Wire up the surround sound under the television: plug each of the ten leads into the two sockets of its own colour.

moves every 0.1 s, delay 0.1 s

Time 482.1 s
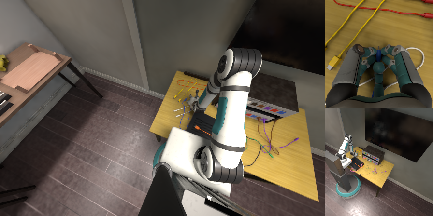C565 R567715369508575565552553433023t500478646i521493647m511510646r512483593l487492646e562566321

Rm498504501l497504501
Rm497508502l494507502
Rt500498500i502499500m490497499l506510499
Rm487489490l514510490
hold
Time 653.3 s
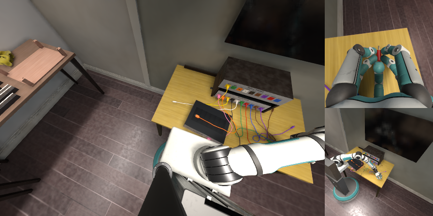C565 R738701254561571465421556475020t500478646i521493646m509507643r512483593l491494643e633580262

R478466518500485506500
R476468519500485505500
R475469519501485505500
R474470519501485505500
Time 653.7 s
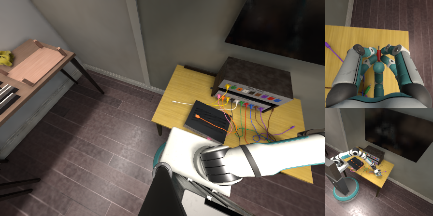C565 R728687263562576479425550457020t500478646i521493646m509507643r512483593l491494643e624563261

R474471518501485504500
R474474517502486503500
R475476515502487502500
R477478514501488502500
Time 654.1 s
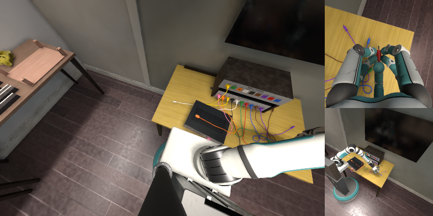C565 R717676271561579494433548443020t500478646i521493646m509507643r512483593l491494643e613550260

R478480514501489502500
R479482514501489501500
R479482513501489501500
R479483512502489500500
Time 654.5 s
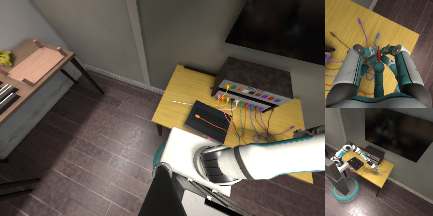C565 R709668277560580505443547433020t500478646i521493646m509507643r512483593l491494643e604542258

R479483512502489500500
R480484513501489500500
R481484513501489499500
R481485514502489500500
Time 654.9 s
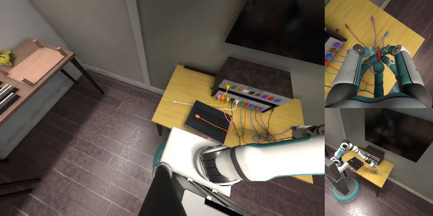C565 R700660284559579517455549425020t500478646i521493646m509507643r512483593l491494643e596536256

R481485515502489499500
R482487517502488499500
R484489519502487499500
R487492523502485499500
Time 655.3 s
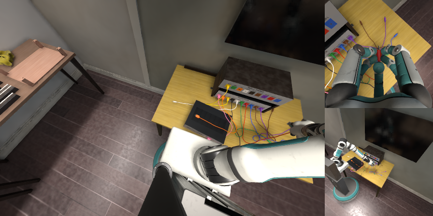C565 R693654292556578529470552420020t500478646i521493646m509507643r512483593l491494643e589533255

R488496526502484499500
R492500529502483499500
R495503531502483499500
R497506532502483499500
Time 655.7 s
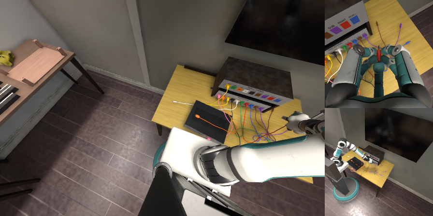C565 R689654305548576544492554416020t500478646i521493646m509507643r512483593l491494643e591534257

R499507531503484498500
R501509530503484498500
R501511530503484498500
R501511531502485498500
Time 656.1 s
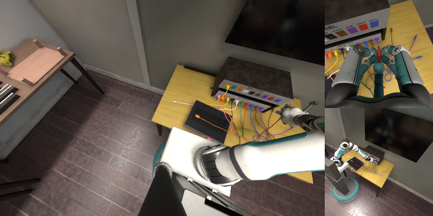C565 R689658319537573557513557419020t500478646i521493646m509507643r512483593l491494643e599539261

R501511530502485497500
R502513529502487497500
R502515527502490497500
R503514521502493498500
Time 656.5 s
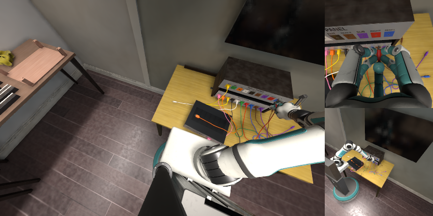C565 R689665332528570565531558424020t500478646i521493646m509507643r512483593l491494643e607546267

R503512515
R501506507500499500500
R499501501
hold
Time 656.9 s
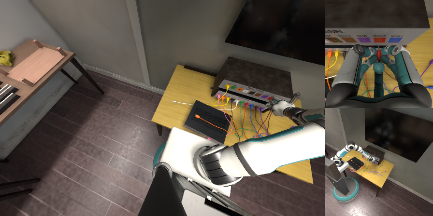C565 R690668337526570567534558426020t500478646i521493646m509507643r512483593l491495643e610549269

hold
hold
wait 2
R502501506497501501500
R505502512494502502500
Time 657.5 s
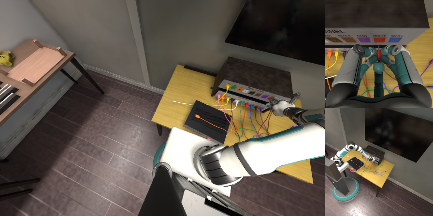C565 R691669338526571565533557425020t500478646i521493646m509507643r512483593l491495643e610550270

R504502511495502501500
R502500506
R501498503
R501498504
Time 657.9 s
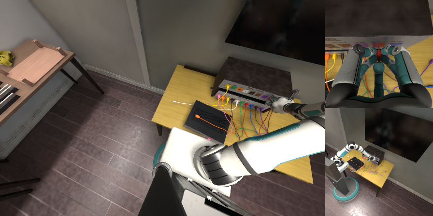C565 R693669341527574561531554422020t500478646i521493646m509507643r512483593l491495643e610551272

hold
hold
hold
hold
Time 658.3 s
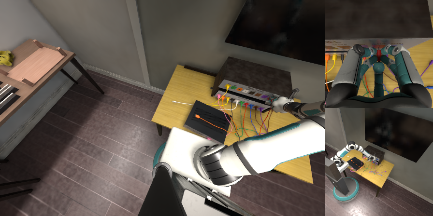C565 R693669342527574561531554422020t500478646i521493646m509507643r512483593l491495643e610551273

hold
R500499503
R502499506
R502498508
R502498508
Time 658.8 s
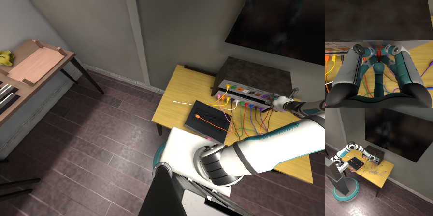C565 R694669344527574561531554421021t500478646i521493646m508509643r512483593l490497643e611552274

R502498506
Ri501499501
R500500502i502497502m491488491
R500500501t500497501i503496503l515504490
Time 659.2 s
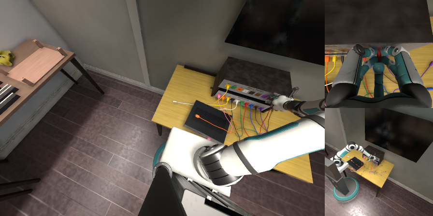C565 R694669344527574561531554421020t500479646i520494646m507510644r512483593l490498644e611552274

R500500501i504495503
Rm490489491
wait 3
Rt500501500i501500499m505506500l492498500
Rt500502499i502500498
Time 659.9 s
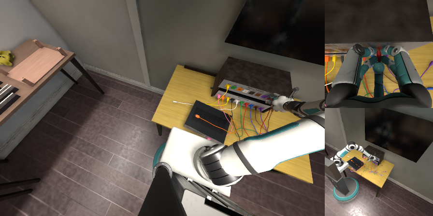C565 R694669344527574561531554421021t500478646i521493647m508509643r512483593l490497643e611552274

Rt500503499i503500498m505506500
Rm504506499l492497499
Rt500499500i506496502m501501500l497499499
Rt500498501i507494505m499499500l499499500
